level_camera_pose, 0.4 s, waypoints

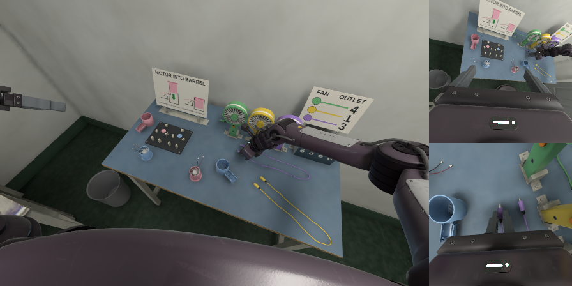R 129 704 432, -33 90 27, 63 0 78, 11. L -412 306 320, 47 73 49, 88 -32 -36, 110. Base. Camera 740, 0 82 57, 100 0 0
R532676358467590527563500578011 L397576330547573549588468464110 B500500500

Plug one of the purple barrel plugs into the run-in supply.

R542660345476592532578499563000 L397576330547573550588468464110
